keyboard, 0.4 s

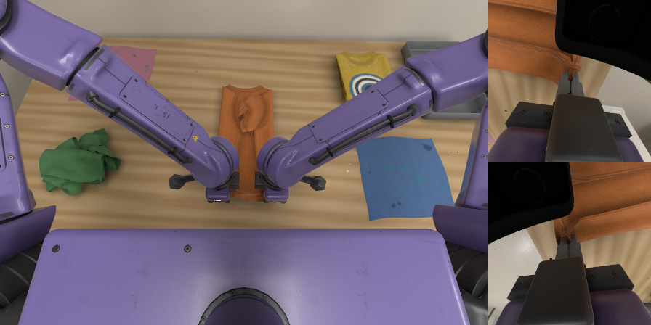R 69 596 158, 0 100 0, 1 0 100, 6. L -56 596 158, 0 100 0, -2 0 -100, 7. Base. Head 0 68. Camera 653, 0 93 37, 100 0 0

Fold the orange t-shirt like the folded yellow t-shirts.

R> r37 w25 x1 L> d1 r38 w25 x1
